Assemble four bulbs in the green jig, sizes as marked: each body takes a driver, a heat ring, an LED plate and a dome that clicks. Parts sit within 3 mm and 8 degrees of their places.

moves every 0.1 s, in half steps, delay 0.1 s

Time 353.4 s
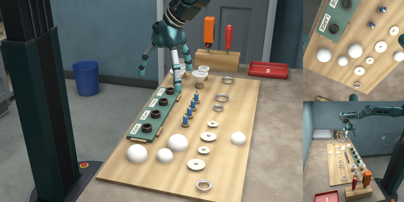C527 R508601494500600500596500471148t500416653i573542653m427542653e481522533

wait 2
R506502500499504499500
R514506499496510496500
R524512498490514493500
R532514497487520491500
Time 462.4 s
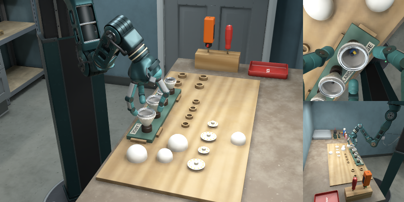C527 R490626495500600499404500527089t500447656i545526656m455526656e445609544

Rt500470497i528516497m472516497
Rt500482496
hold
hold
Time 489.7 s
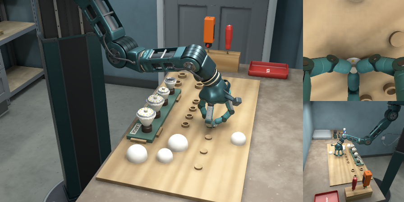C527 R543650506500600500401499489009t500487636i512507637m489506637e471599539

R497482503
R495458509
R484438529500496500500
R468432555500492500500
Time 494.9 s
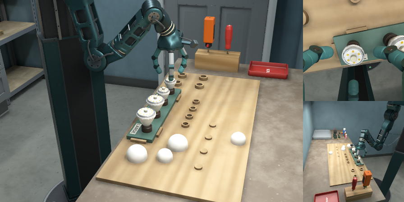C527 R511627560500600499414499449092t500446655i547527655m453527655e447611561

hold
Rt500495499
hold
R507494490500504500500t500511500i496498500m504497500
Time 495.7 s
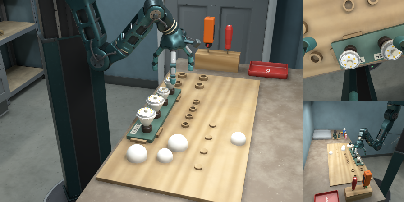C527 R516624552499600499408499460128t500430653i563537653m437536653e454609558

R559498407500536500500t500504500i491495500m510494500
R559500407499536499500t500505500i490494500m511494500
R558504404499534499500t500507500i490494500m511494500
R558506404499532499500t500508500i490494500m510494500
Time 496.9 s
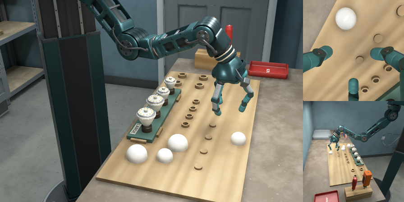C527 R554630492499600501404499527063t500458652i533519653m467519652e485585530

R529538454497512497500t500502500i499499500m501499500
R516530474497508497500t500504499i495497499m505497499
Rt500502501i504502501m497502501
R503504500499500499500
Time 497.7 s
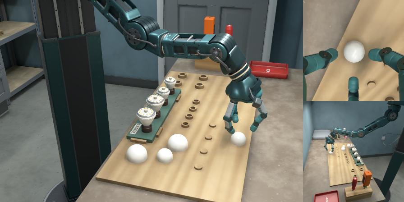C527 R560637483500600500406500535056t500463653i531518652m469518653e488579526

R499532499
R499540499
R499540499
R500532500
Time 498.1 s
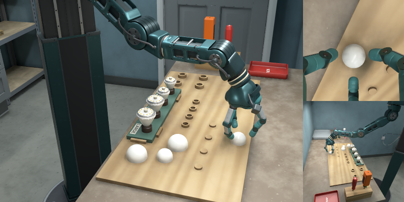C527 R559644483500600500406500535056t500463653i531518652m469518653e489579526

R500522500t500504500i498499500m503499500
R500510500t500506500i496498500m504497500
R500504500t500506500
R500502500t500506500i496498500m504497500
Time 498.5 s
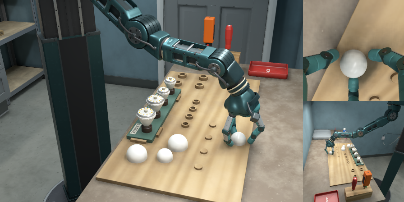C527 R559648482500600500406500535052t500466653i530517652m470517653e489578525

Ri496498500m504497500
Rt500505498i495497498m506496498
Rt500513495i485491494m516491493
Rt500511496i487492495m513492495
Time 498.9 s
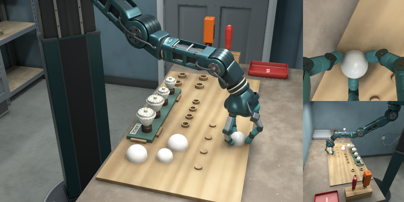C527 R559648483500600500406500535041t500473652i526515652m474515652e489578525

Ri488493496
hold
R500498500t500509497i489494496m511494496
R497484503500498500500t500508497i490494496m510494496
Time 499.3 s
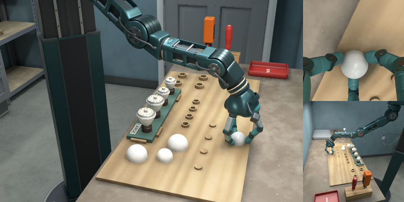C527 R559648482500600500406500535039t500474652i525514652m475514652e489578525

R495460509500496500500i491494497m509495497
R485446525500492500500t500507498i491495497
R472440548500486500500m508495497
R459446568501482501500t500506498i492495497
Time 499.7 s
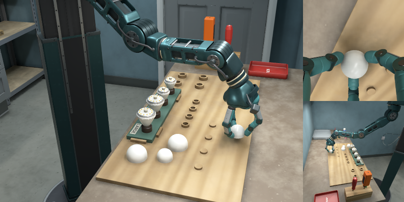C527 R557640486500600499405500531040t500473652i525514652m475514652e484586530

R452454578501480501500i493495497m507496498
R448464586501478501500t500505498i493496498
R446472589501476501500i494496498m506497498
R446478589501476501500i494496498
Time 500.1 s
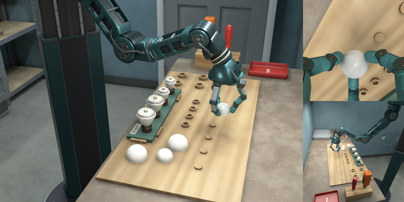C527 R548631501501600499402501518040t500473652i525514652m475515652e477595537

R447482590503474503500i494496498
R447484590502474504500i494495498
R446488589500472503500i494495497
R446490591501470501500i494495497
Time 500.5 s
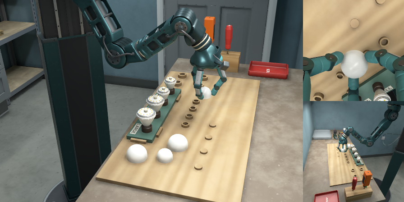C527 R536626520500600499400500500040t500473652i525515652m475515652e468603546

R446494591503468503500
R444496590503468503500t500506498i493495497m507496497
R444498590501466501500i493495497
R448502586501466501500i493494497m508496497
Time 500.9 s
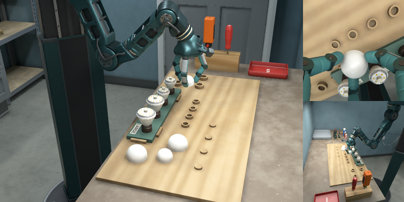C527 R522624542500600499403500474040t500473652i525514652m475514652e456609556

R455504578501468501500t500507498i492494497
R463508564501472501500i492494497m508495497
R474512546501478501500i492494497
R484510529501486501500i492494497
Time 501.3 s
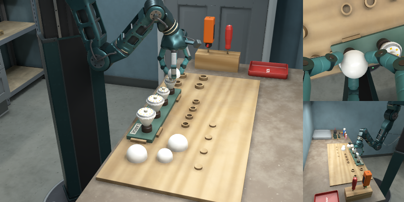C527 R514625556500600499411500455040t500473652i525514652m475514652e449611560

R493506513i493494498m507496498
Rt500506498i493494498
R500500500i494494498
Rt500505498i494495497m506496498
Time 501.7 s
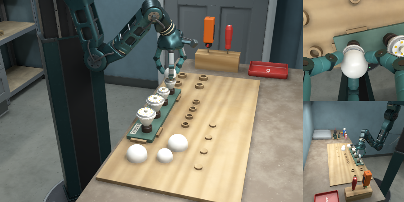C527 R512627560500600499414499450040t500473652i525514652m475514652e447611561

R500506500t500504499i495495498m505497499
R500518500i496496498m504498499
R500526500i496496498
R500524500i496496498
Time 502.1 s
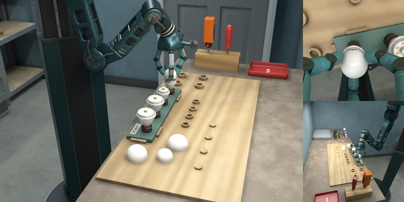C527 R512629560500600499414499450040t500473653i525514652m475515652e445612562

R499516501t500503499i497496499m503498499
R499512501i497496499
Ri497496499
R500498500i497496499
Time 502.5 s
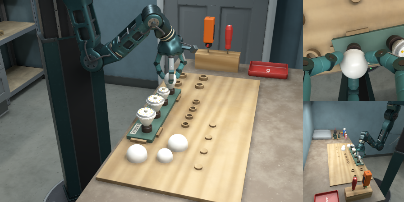C527 R512632560500600499414500450041t500473652i525515652m475515652e443612562

R500490500t500504499i496496499
R500488500t500505498i496495498m504498499
R500488500i496495498
Rt500504499i496495498m503498499
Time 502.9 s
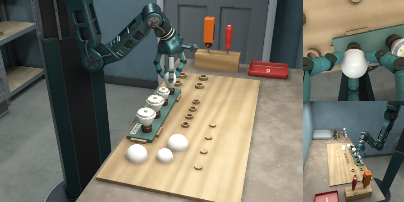C527 R512631560500600499414499450041t500473652i525515652m475515652e444612562

Rt500504499i496495498
Ri496495498m504497499
Ri496495498
R500504500t500503499i497496499m503498499
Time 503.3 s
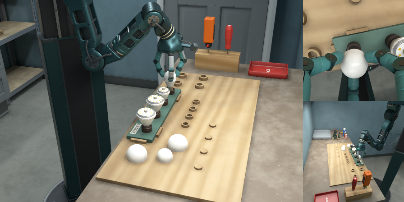C527 R512630560500600499414499450040t500473652i525514652m474515653e445612562

R500510500i497496499
R500514500t500502499i498498499m502499499
Rt500501500i499500500m501500500
Rt500499500i501500500m499500500
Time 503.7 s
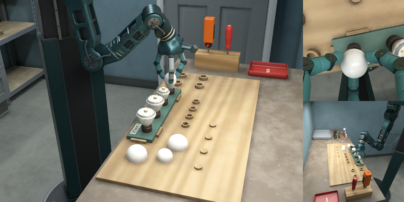C527 R512632560500600499414499450041t500473652i525515652m474515653e444612562

Rt500498500i501501500m498501500
Rt500498500i502501500m498501500
Rt500497500i503501500m497502500
Rt500493500i506504500m495503500
Rt500493500i504503500
hold
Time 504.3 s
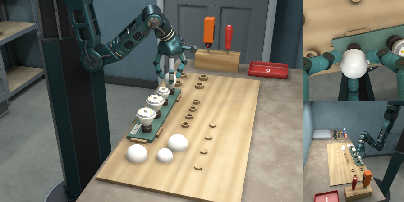C527 R512632560500600499414499450050t500468653i529517652m471517653e444612562

hold
hold
hold
R500476500
R499454499
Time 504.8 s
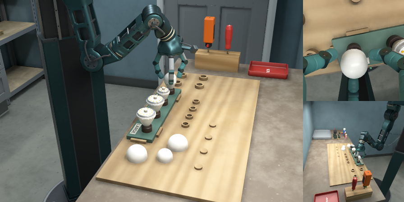C527 R511631560499600499414499450057t500463653i532518652m468519653e443612562

R500450492500502500500
R499462480500506500500
R497474448501516501500
R494482418501526501500
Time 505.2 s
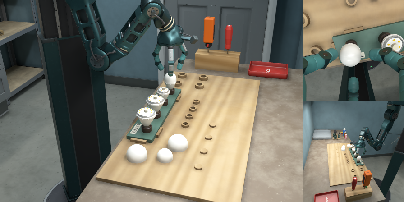C527 R511621554500600500411500455057t500463653i532518652m468519653e451610559

R490490398500532500500
R489496391499534499500
R490502390499534501500
R491504391499534501500
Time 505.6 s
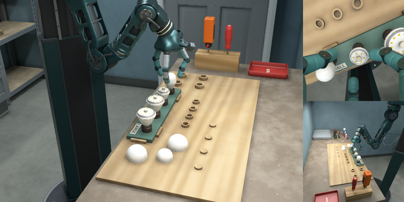C527 R509620532500600501402500478057t500463653i532518652m468519653e452609552

R491506391497532500500
R490510390497528500500
R490512390497526500500
R490514390497524500500
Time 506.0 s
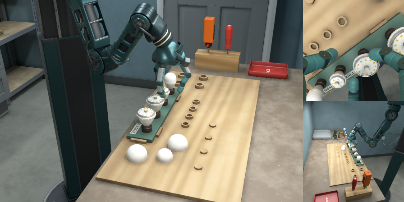C527 R507622508500600500400500500057t500463653i532518652m468519653e454607543

R490516390497522500500
R490518390499522499500
R490522393499520499500
R492526394497516500500
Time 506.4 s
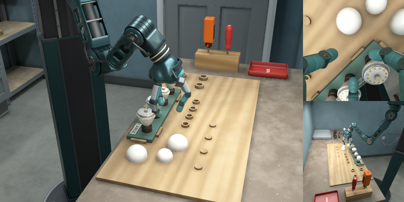C527 R505626484500600501401500516057t500463653i532518652m468519653e455603532

R492534400497514500500
R494538413497512500500
R496542436497508500500
R497540462497504500500
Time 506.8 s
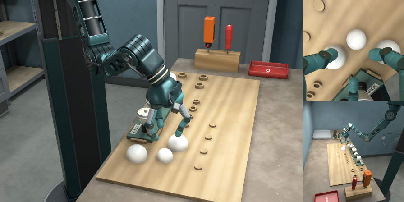C527 R503633467499600500403499525057t500463653i532518652m468519653e456599525

R499524486
R501508496499500499500
R501502501
hold
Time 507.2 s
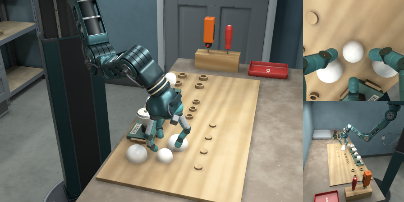C527 R503637463500600500403500526057t500463653i532518652m468519653e455598523

R501502501
R501516499
R501530499
R501540501
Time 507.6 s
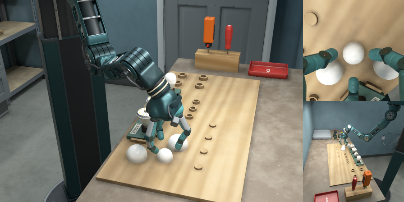C527 R503639463500600500403500526057t500463653i532518652m468519653e455599523

R501540501
R500532500
R500522500t500503500i498499500m503498500
R500512500t500506500i496498500m505497500
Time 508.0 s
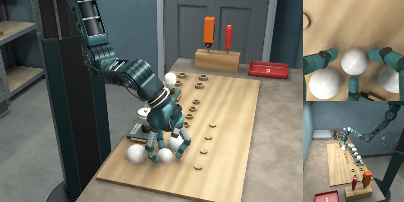C527 R504647463500600500403500526057t500463653i532518652m468519653e455600525

R500504500
Rt500506500i496498500m505497500
Rt500504500i496498500m504498500
Rt500502500i499499500m502499500
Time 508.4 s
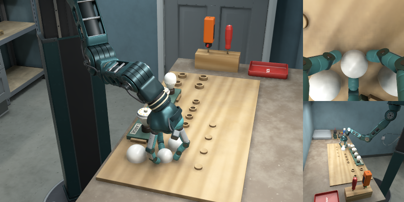C527 R504648463500600500403500526045t500470653i527516652m473515653e454600525

Rt500505498i494496498m507496497
Rt500509497i489494496m511494496
Rt500508497
R500494500
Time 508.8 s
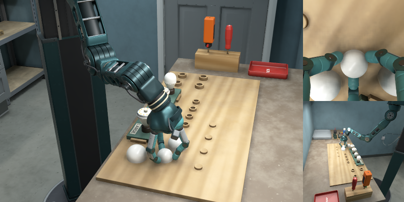C527 R504648464500600500403500526039t500473652i525515652m476514652e454600525

R499472504
R500450511i491495497
R500434533500498500500t500506498i492495497m508495497
R501430555500496500500
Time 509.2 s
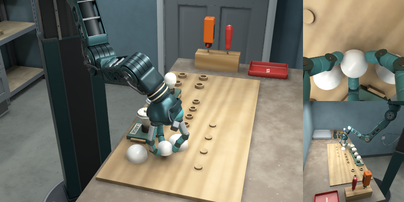C527 R503639467500600499403500525039t500473652i525515652m476514652e455600526

R503436576500492500500
R503448588501490501500t500505498
R502462595501488501500
R502470598501486501500
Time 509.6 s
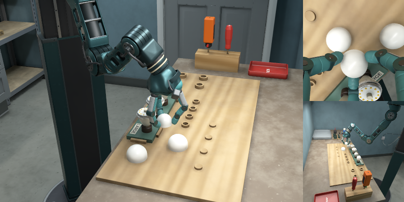C527 R504628482500600499402500520040t500473652i525515652m476514652e454603532

R503476600503482500500
R501480602503480500500t500507498i491495497
R501486602501480501500
R503490603501478501500m509495497
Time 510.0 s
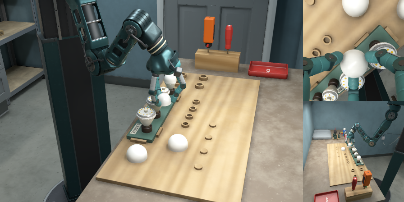C527 R504623503500600498400501507039t500473652i525515652m476514652e452607541

R504496605504476501500
R504502602504474501500t500506498i492495497m508495497
R501508596501474501500
R501512588500476500500i493495497m507496497
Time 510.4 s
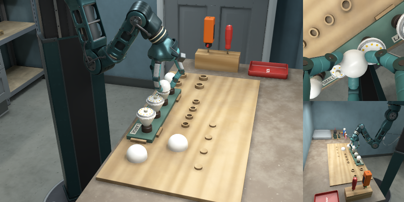C527 R504622528499600499401499486039t500473652i525515652m476514652e448610553

R503518565501480499500t500505498
R502522542503486500500
R501516520
Rt500507498i492495497m508495497
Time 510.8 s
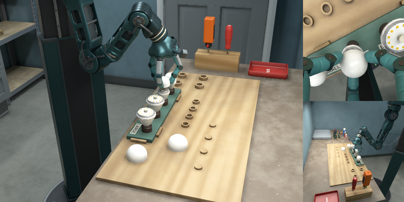C527 R505626538500600499403499476040t500472652i525514652m476514652e444611558

Ri491494497m509495497
R500500500t500508497i491494496
R500502500
R500514500t500507498i492494497m508495497
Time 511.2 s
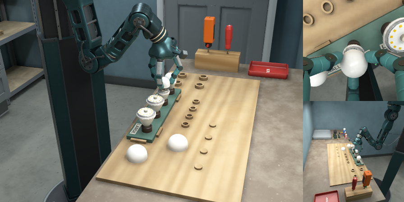C527 R505626538500600500403500476039t500473652i525514652m476514652e444612558

R500526500
R500526500
R500520500t500506498i492495497m508495497
R500514500i493495497m507496497
